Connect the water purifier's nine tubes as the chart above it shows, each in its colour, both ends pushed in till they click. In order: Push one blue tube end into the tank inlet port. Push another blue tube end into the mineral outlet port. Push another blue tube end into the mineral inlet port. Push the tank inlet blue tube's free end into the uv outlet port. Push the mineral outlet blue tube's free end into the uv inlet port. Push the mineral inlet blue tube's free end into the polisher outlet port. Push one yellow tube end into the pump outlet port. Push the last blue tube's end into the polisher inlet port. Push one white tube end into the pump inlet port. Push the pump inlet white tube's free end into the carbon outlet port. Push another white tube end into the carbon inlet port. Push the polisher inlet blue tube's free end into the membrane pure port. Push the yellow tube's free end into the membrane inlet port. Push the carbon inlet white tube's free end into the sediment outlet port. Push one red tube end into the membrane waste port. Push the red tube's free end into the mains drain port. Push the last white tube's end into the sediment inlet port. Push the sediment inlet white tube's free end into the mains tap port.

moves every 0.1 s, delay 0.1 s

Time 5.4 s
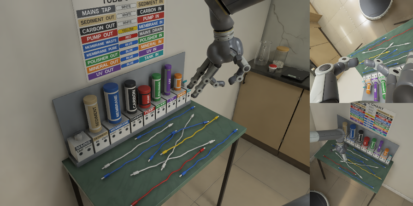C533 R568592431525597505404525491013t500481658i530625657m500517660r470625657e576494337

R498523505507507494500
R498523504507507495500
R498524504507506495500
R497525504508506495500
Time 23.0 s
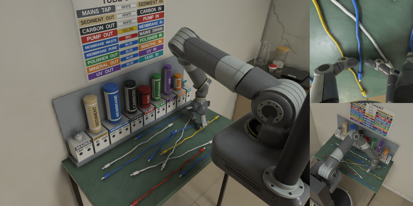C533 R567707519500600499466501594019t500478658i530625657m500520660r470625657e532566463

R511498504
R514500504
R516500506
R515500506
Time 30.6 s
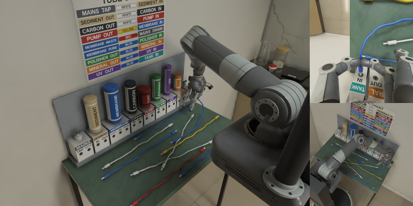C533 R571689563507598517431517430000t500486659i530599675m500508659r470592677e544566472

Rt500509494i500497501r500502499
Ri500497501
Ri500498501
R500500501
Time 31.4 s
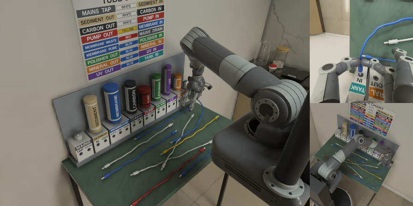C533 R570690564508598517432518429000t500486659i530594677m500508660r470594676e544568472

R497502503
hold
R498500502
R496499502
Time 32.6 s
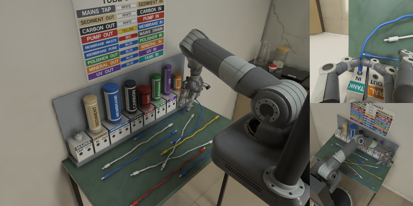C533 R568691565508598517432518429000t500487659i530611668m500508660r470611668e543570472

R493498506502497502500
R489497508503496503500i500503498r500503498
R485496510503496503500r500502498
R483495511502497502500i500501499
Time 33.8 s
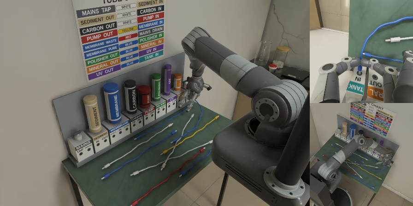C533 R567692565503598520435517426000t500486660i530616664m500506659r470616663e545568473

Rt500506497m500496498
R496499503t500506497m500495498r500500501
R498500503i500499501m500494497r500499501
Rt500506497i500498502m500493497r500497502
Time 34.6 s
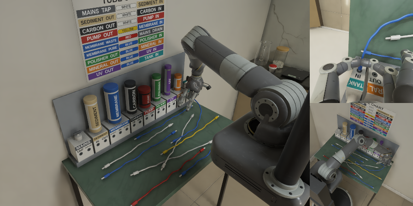C533 R566690566503598521435517426000t500488659i530613666m500506659r470614666e545567472

Ri500498502r500499500
Rt500509495i500498502m500489494r500499500
R500500500500501500500t500508495i500499501r500499500
R501500499499503499500t500504497i500503497m500496497r500503498
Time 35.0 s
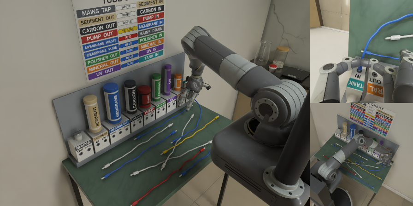C533 R566690566503598521435517426000t500488659i530611668m500506659r470612667e545567472

R502500498498504498500t500497499i500510492m500505500r500510493
R502500497t500493500i500513490m500511501r500513490
R501500497i500511492
R502501498t500495500
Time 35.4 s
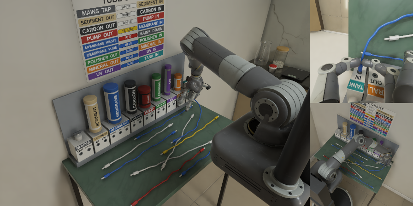C533 R567691565505598519432517428005t500484658i530622660m500512659r470621660e544568472

R501503499
R500503500i500501499
R499501501t500502500m500499500
R499500502t500504499i500500499m500496498r500498502
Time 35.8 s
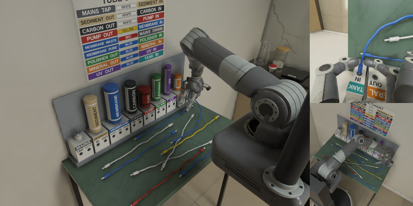C533 R568692565505598519432517428012t500481658i530623658m500517660r470624657e544568472

R498500502t500505500i500502498m500495500r500501500
R498500502t500505500i500502498
R498500502m500496501
Rt500504500m500495500
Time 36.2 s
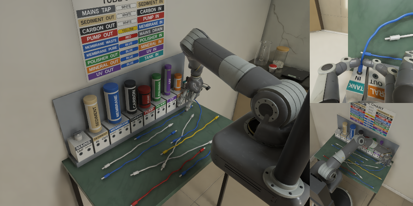C533 R567692566505598519432517428002t500487658i530621660m500512660r470624658e544569472

R499500501t500504500m500495500r500501499
Rt500499500m500495500
Rm500497499
R499499500t500506496i500502498m500490494r500500499
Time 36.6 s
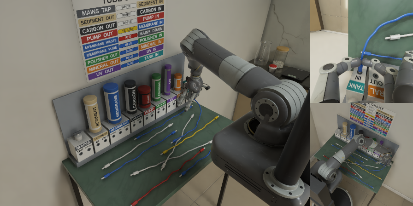C533 R567692566505598519432517428000t500487659i530621660m500510661r470623659e544570472

Rt500509495i500499501m500488492r500497502
R500499501i500497503m500487492r500496504
Rt500509494i500496503m500486491r500497502
Rt500510495r500499501
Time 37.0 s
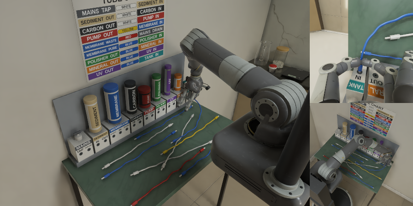C533 R567691566505598519432517428000t500487658i530618663m500509661r470617664e544569472

Rt500510494i500497502m500485490r500498502
Rt500511494i500495504m500484490r500495503
R498499501501498501500t500511493i500494504m500483489r500498502
R497499501502496502500m500482489r500497502
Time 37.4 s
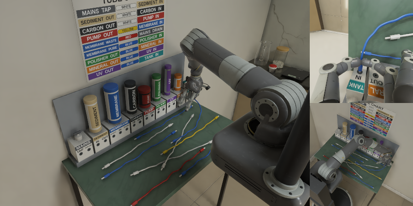C533 R567691566505598519433517428000t500488658i530614666m500509661r470613667e544569472

R497499501502497502500t500512493i500498501m500482488r500495503
R496499502t500512492i500496502m500481487r500496502
R493499505t500513492i500495503m500480487r500496502
R490499507i500494503m500480486r500495503
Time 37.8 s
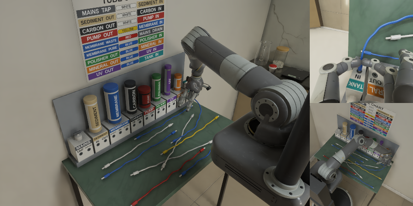C533 R566691566503598521435517426000t500488658i530608669m500509661r470609669e545568472

R488499508t500514491i500494503m500479486r500493504
R487498509m500478485
R486498508i500497502r500495502
Rt500515490i500497502m500477484r500497502
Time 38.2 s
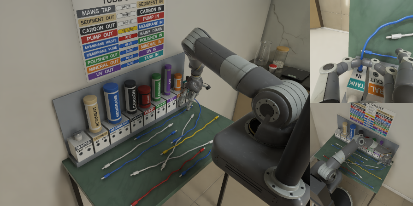C533 R566691567503598521434517427000t500488658i530602672m500509661r470602673e545569473

Ri500497502m500476483r500497501
Ri500497501r500498501
Rt500516489i500497501m500475482r500497501
Rm500474482r500498501
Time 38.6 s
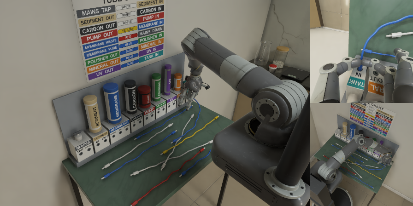C533 R565691567503598521434518427000t500488658i530598675m500509661r470598674e545569473

R492500505i500498501m500474481r500497501
R496500503t500517488i500498501r500498501
R499500500r500498501
R500500499
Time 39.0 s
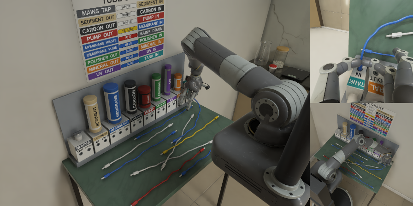C533 R565690567502598521435518426000t500488658i530596676m500509661r470596675e545568473

R500500499t500516489m500475482r500500501
Rt500509493i500509495m500484489r500510495
R501500500t500499498i500520488m500499496r500517491
Rt500493500i500519489m500507499r500522486
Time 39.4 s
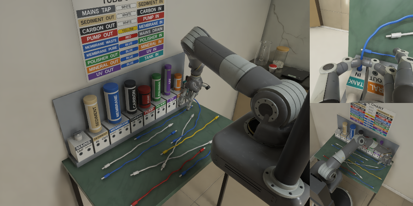C533 R565690567502598521435518426000t500488659i530600674m500509661r470600674e545568472

Rt500492499i500521485m500508499r500519487
Ri500513490m500509501r500514489
R500500500t500497500m500504501
hold
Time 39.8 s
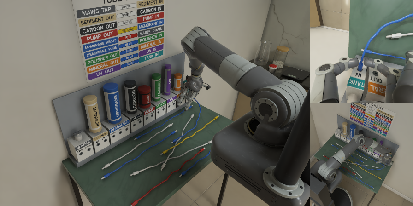C533 R566690567502598521435518426014t500481657i530624658m500518660r470623658e545568473

Rm500499500
R501500499
R501499498
R501498497
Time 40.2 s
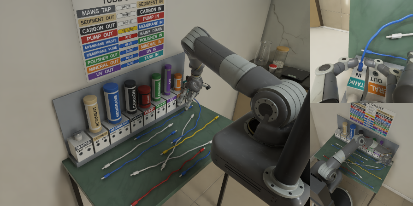C533 R566690567502598521435518426013t500480658i530624657m500517660r470624658e545568473

R503494494
R509484487500502500500
R516477477499506501500
R524479465497516501500
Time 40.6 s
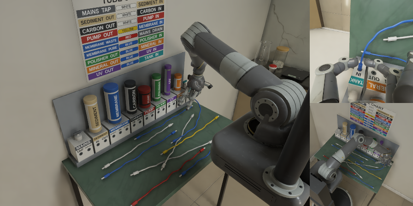C533 R569686563503598521433518428013t500480658i530624657m500517660r470624658e544563471

R530487458495526502500
R531495458495531502500
R532501460495533503500
R531503460495533503500
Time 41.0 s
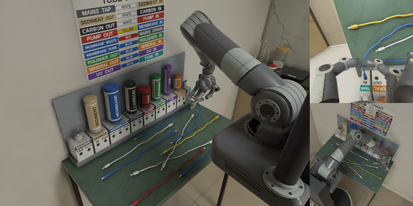C533 R581681545506599514410511458013t500480658i530624657m500517660r470624658e542552466

R531502460495533504500
R530503461496533504500
R531504461497532504500
R531505461498532505500
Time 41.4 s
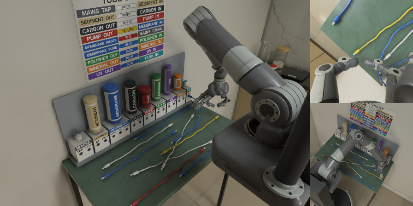C533 R597682525504600506401503514013t500480658i530624657m500517660r470624658e546547466

R531506461498532506500
R531507460499532506500
R529506463499530505500
R524505469500524504500
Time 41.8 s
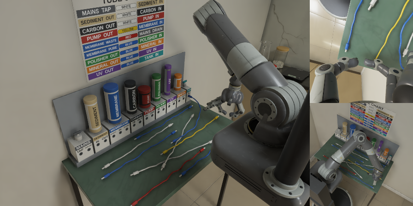C533 R610685508498600504419496559013t500480658i530624657m500517660r470624658e556542469

R518504477500518503500
R512503485500512502500
R507502492500507501500
R502500497
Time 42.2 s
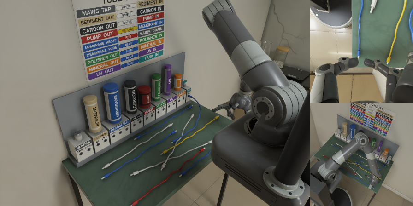C533 R615687501495600506432493573013t500480658i530624657m500517660r470624658e562541471

hold
hold
R501500500
hold
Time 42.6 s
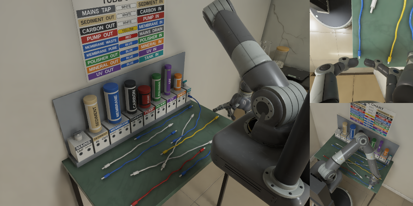C533 R616686500495600505433493574013t500480658i530624657m500517660r470624658e563541471

hold
R498509498
R497519496
R496526496
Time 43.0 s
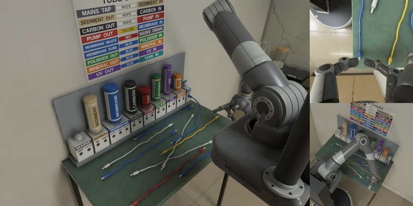C533 R615689500495600505433493574013t500480658i530624657m500517660r470624658e563542471

R495529496500499500500
R496530495
R497529496
R498523498
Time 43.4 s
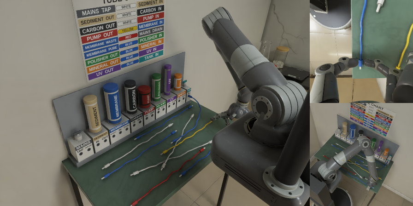C533 R614704498495600505433493574013t500480658i530624657m500517660r470624658e564553477

R499515499
R500508500
R500504500
R501502502t500502499i500499501m500497498r500500499
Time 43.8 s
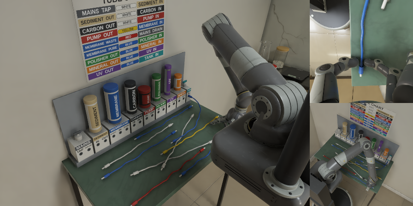C533 R613708498495600505433493574013t500481657i530624657m500517660r470624658e565556478

R503501503t500505498i500495504m500492496r500497502
R503501504t500509496i500493506m500485492r500495504
R503500503t500513493i500492506m500480488r500495504
R502500502t500513493i500492506m500482489r500495503
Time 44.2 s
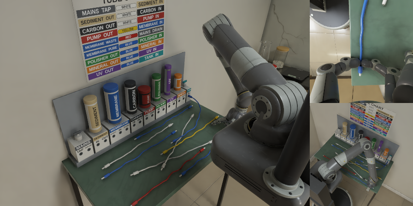C533 R615709499495600505433493574000t500485656i530618662m500509656r470614666e566557479

Rt500513493i500492506m500482489r500496503
R500499500t500514493i500492505m500481489r500497502
R500498500t500514492i500492505m500480488
R500495500t500515492i500492505m500479488
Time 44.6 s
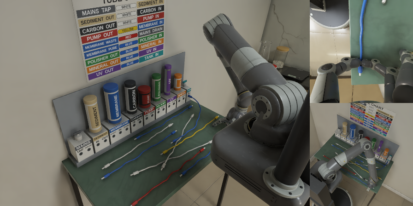C533 R615708499495600506433493574000t500487657i530608669m500509657r470608670e566557479

R500492500498500499500t500515491i500492505
R500488500493500495500i500492504m500478486r500501499
R499485501489499490500t500516490i500491504m500477485
R496482504487499487500i500493503e452512484
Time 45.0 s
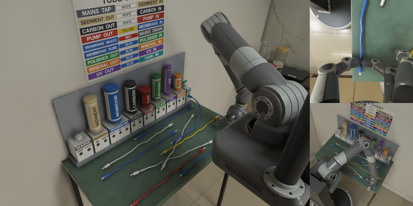C533 R615703499502600497432504573000t500487658i530598674m500509658r470604673e559555476

R494479506486500486500
R494475507486500486500t500517489
R495471507486500487500
R495464506487500488500m500476484
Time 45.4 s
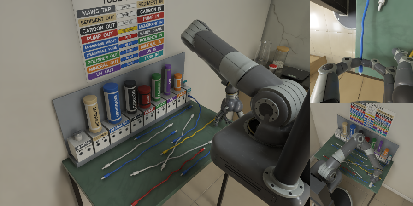C533 R613694501519596479435528570000t500487658i530595676m500509659r470603674e544561470

R495460505489500489500
R497461503493500493500
R500466501
R501477500
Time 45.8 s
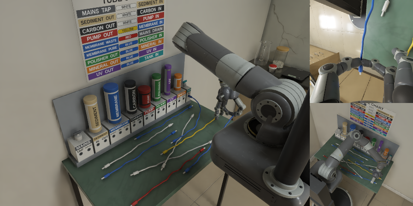C533 R612675503531589468439545566000t500487659i530595676m500509659r470602674e535559464

R501487500
R500495500
hold
hold
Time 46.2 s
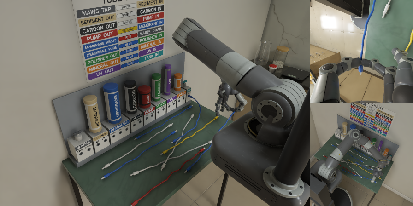C533 R612672502531589467439545565000t500487659i530595676m500509659r470602674e535557463

hold
R488497505502493503500
R475494511505485506500
R464491515507478510500t500517488
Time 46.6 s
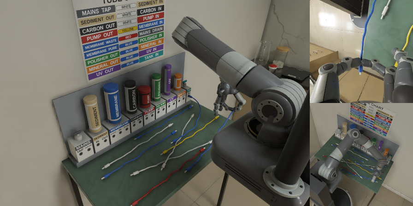C533 R607671505530592474430540560000t500487659i530595676m500509659r470602674e533553460

R459490517508473513500
R457490519508471514500e505462481
R457491520506471514500e513465487
R458493522504471514500
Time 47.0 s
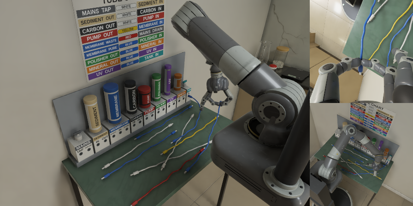C533 R590667513519598493407521532000t500487659i530595676m500509659r470602674e533542453

R461497525503470512500
R467503530502469508500
R472510535502468504500
R479518539503468500500
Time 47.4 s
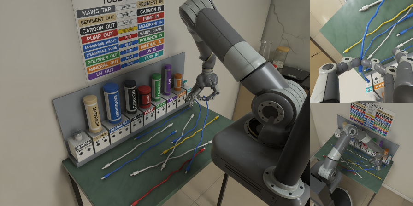C533 R574667525506600502401506486000t500487659i530595676m500509659r470602674e539535453

R485523541504468497500
R486528544506468496500
R486530544507471496500
R487529534506479497500
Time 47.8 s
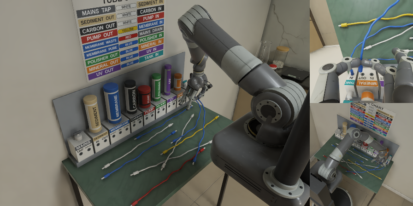C533 R565680546508599512423514438000t500487659i530595676m500509659r470602674e540550463

R489524524504488499500
R492517514502495500500
R496511507502498500500
R498506503
